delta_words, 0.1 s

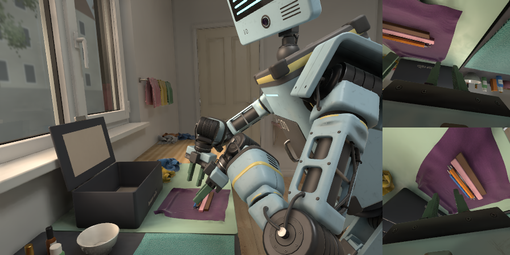R -5 318 831, -29 96 2, 72 24 -65, 36. L 8 311 674, -65 74 17, -24 1 -97, 29. Base. Camera 389, -1 14 99, 100 5 0

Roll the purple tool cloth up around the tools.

R right 13 up 3 away 8 tipnear 1 cw 7 tipleft 5 L right 2 down 1 away 1 tipaway 1 tipleft 3
